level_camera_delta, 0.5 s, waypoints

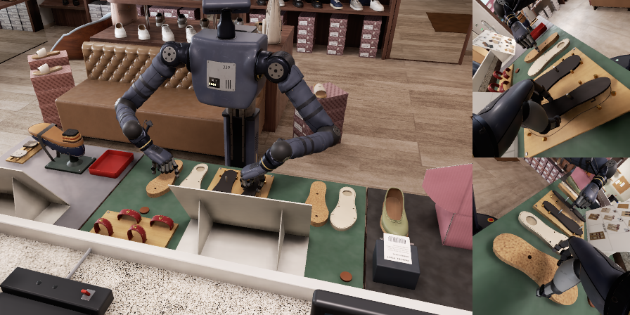R -297 948 1342, 1 100 0, 96 -1 -27, 59, tips 15 -4 125, 15 97 125, 7 43 74, -10 40 66, -21 40 59. L 45 943 1228, -1 100 1, 97 1 -26, 20, tips 16 -23 124, 15 -73 125, 6 -45 62, -10 -43 56, -22 -42 51. Camera 988, -1 55 84, 100 1 0

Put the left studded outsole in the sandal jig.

R500500500500500500499t500501500m500500499l500500500 L500517499501499500485t501482496i502518496m500501501r500501500l501501501
